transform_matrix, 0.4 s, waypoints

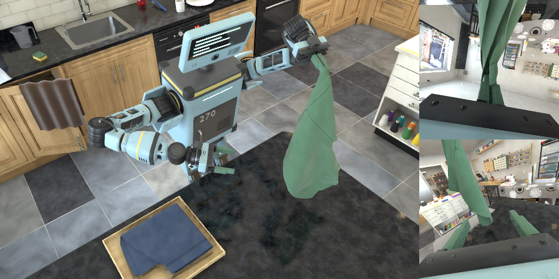R 473 -209 1267, 64 75 -16, 76 -65 0, 88. L 580 94 1600, 92 -27 -28, 29 96 4, 3. Base. Camera 1164 -764 2229, -60 40 -69, 59 81 -4
right matrix: 0.102 0.760 0.642 0.473 0.120 -0.650 0.750 -0.209 0.988 0.000 -0.157 1.267; gripper: 0.088
left matrix: -0.260 0.292 0.920 0.580 0.121 0.955 -0.269 0.094 -0.958 0.042 -0.284 1.600; gripper: 0.003
base: 0.000 0.000 0.000

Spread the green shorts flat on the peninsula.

right matrix: 0.102 0.760 0.642 0.472 0.120 -0.650 0.750 -0.209 0.988 0.001 -0.157 1.267
left matrix: -0.261 0.117 0.958 0.584 0.071 0.992 -0.102 0.100 -0.963 0.042 -0.267 1.598; gripper: 0.000
